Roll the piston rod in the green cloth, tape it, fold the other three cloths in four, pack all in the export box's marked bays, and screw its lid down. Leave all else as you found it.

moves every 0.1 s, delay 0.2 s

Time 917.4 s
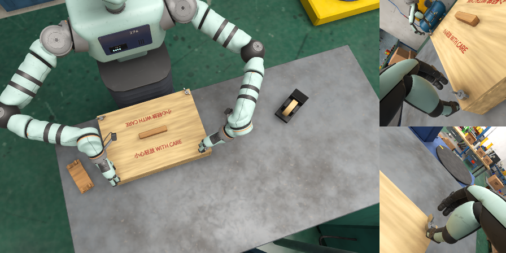C572 R430775292507600496538494408035t513515605i518563605m503564605e346723335 L521775321497600492592506540035t513484605i517437605m503437606e560730402

R500497502499487499500 L500497501499484501500
R499497502499485499500 L500497501498482501500
R500497502499485499500 L500497501499482501500
R500497501499485499500 L500498501499482501500
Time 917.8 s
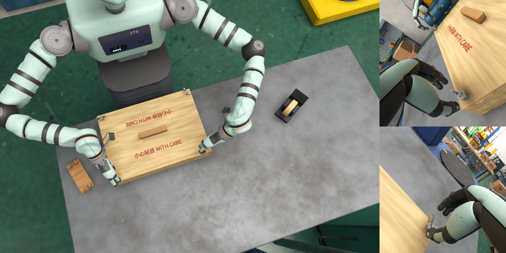C572 R430775292508600497549493413035t513515605i518563605m503564605e344722336 L521775321498600490584507553035t513484605i517437605m503437606e562729406

R500498501499485499500 L500498501499482502500
R500498501499485499500 L500498500498482502500
R500498502499485499500 L500498500498482501500
R499498502499486499500 L500497501499482501500
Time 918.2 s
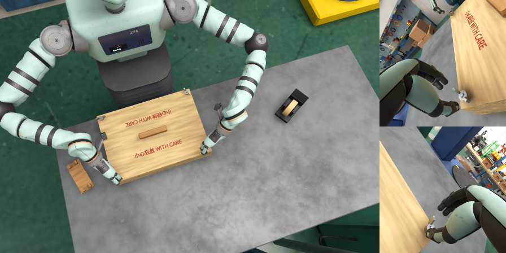C572 R431774293510599497567491426035t513515605i518563605m503564605e342721337 L521774321498599488566510574035t513484605i517437605m503437606e565727410

R499497502499486499500 L500497501499482501500
R500497502499485499500 L500497501499482501500
R500497501499485499500 L500498501499481501500
R500497501499485499500 L500498500499481501500
